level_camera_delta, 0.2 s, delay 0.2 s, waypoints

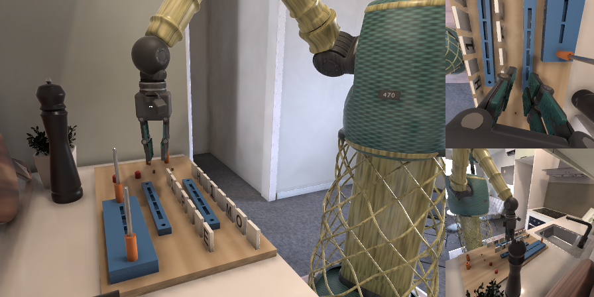R -167 236 735, -1 100 0, -100 -1 -9, 23. Base. Camera 381, 0 30 95, 100 0 0

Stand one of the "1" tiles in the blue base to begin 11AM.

R529556529500468499500 B500500500
